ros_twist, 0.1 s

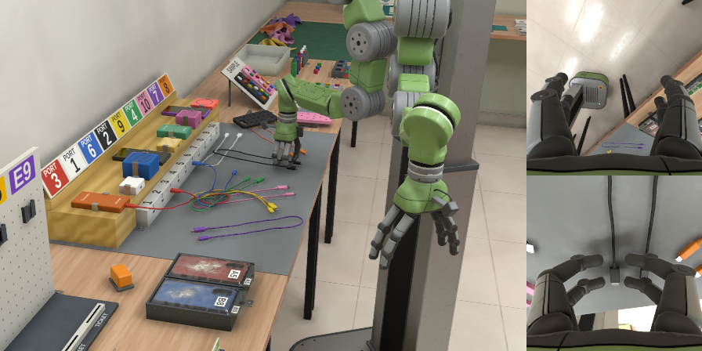R 166 -398 13, -1 1 -100, -63 -77 0, 26, tips 18 -21 131, 18 21 131, -18 21 131, -18 -21 131. L 249 578 255, 0 0 -100, 100 10 0, 126, tips 18 74 147, 18 -74 147, -18 -74 147, -18 74 147. Base. Camera 847 1561 893, -27 -87 -41, -96 28 3

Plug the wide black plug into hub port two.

right_twist: {linear: {x: 0.002, y: -0.003, z: -0.041}, angular: {x: 0.00, y: 0.00, z: 0.00}}
right_gripper: {position: 0.026}
right_thumb: {thumb_x: 0.000, thumb_y: 0.000, thumb_z: 0.000}
right_index: {index_x: 0.000, index_y: 0.000, index_z: 0.000}
right_middle: {middle_x: 0.000, middle_y: 0.000, middle_z: 0.000}
right_ring: {ring_x: 0.000, ring_y: 0.000, ring_z: 0.000}
left_twist: {linear: {x: 0.001, y: -0.003, z: 0.002}, angular: {x: 0.00, y: 0.00, z: 0.00}}
left_gripper: {position: 0.126}
left_thumb: {thumb_x: 0.000, thumb_y: 0.000, thumb_z: 0.000}
left_index: {index_x: 0.000, index_y: 0.000, index_z: 0.000}
left_middle: {middle_x: 0.000, middle_y: 0.000, middle_z: 0.000}
left_ring: {ring_x: 0.000, ring_y: 0.000, ring_z: 0.000}
cmd_vel: {linear: {x: 0.000, y: 0.000}, angular: {z: 0.00}}
